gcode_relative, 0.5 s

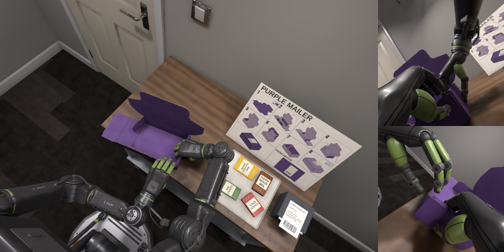R 573 -109 889, -7 21 -97, -27 94 22, 3, tips 17 42 122, 25 60 125, 5 60 124, -12 60 120, -27 61 109. L 500 -102 931, 82 10 -57, -57 -4 -82, 27, tips 15 -26 125, 21 -68 125, 4 -68 125, -13 -69 121, -28 -71 109. Base. Camera 326 -237 1810, 38 19 -91, 57 -82 7

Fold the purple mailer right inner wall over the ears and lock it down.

T1 G91 G1 X0.0 Y0.0 Z0.0 A0.0 B0.0 C0.0 S0.6
T1 M100 (thumb) 0.2 -0.4 1.1
T1 M100 (index) -0.1 -1.5 -0.8
T2 G91 G1 X11.0 Y1.3 Z-3.1 A0.1 B-0.9 C-1.4 S27.5
